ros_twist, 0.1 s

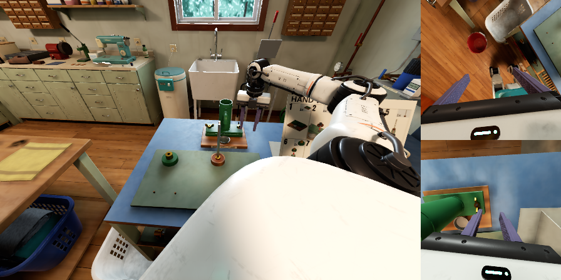R 312 -653 78, 0 -1 -100, -94 -33 1, 50. L 337 159 289, 0 0 -100, 0 -100 0, 128. Base. Head -55 40. Camera 118 -69 494, 44 -62 -64, -82 -58 0

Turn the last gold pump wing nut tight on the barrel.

right_twist: {linear: {x: 0.093, y: -0.012, z: 0.002}, angular: {x: 0.00, y: 0.00, z: 0.00}}
right_gripper: {position: 0.050}
left_twist: {linear: {x: 0.000, y: 0.000, z: 0.000}, angular: {x: 0.00, y: 0.00, z: 0.00}}
left_gripper: {position: 0.128}
cmd_vel: {linear: {x: 0.000, y: 0.000}, angular: {z: 0.00}}
head: {pan: 0.00, tilt: 0.00}
